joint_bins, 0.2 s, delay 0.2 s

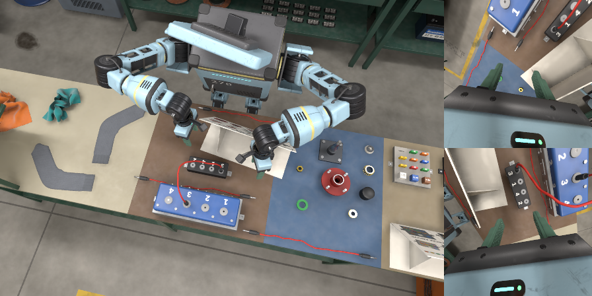R joints 138 37 -95 114 113 -84 -7, 407 -107 291, 8 13 -99, 99 -10 7, 62. L joints 151 35 -116 103 113 -78 -6, 488 171 299, 18 0 -98, -90 -40 -17, 62. Torso joints 463. Base. Camera 848 123 1410, -35 -8 -93, -21 98 -1

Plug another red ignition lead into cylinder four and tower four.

130 126 129 126 130 122 127 143 130 130 128 129 129 122 125 144 128 128 128 128
